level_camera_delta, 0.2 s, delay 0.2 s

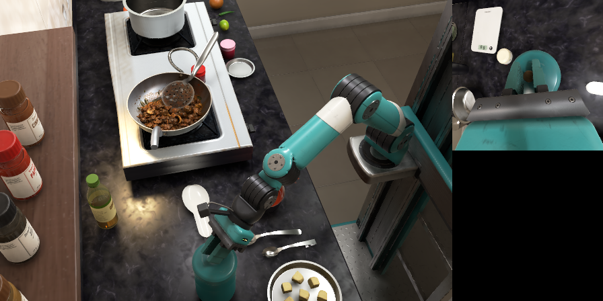R -34 994 507, -58 65 -49, -51 19 84, 19. Camera 2004, 0 77 64, 100 0 0

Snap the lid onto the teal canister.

R501511500500500500482
